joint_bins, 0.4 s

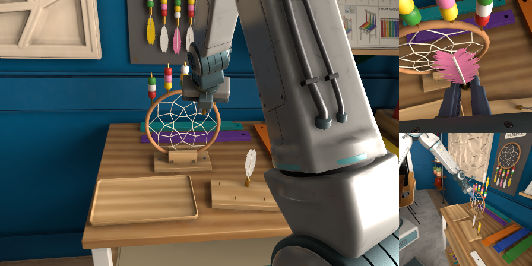R joints 1 29 -22 112 -7 5 25, 613 -230 238, 50 -36 -79, -58 -82 0, 12. Torso joints 525. Base. Camera -22 242 590, 71 -52 -48, -56 -82 5

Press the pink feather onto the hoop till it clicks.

135 115 143 88 130 179 115 0 128 128 128 128
